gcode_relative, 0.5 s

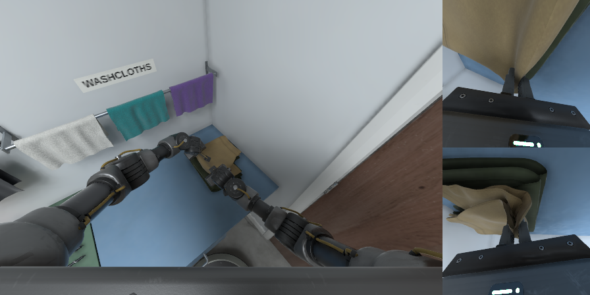R 562 40 879, 56 22 -80, -60 77 -21, 10. L 695 142 879, 46 5 -89, -59 76 -27, 9. Base. Head 0 50. Camera 127 -1 1622, 64 0 -77, 0 -100 0

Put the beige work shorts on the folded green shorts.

T1 G91 G1 X15.9 Y-20.2 Z32.7 A-1.8 B-3.9 C0.4 S5.7
T2 G91 G1 X15.0 Y-16.9 Z34.4 A-11.4 B-8.7 C1.0 S4.1
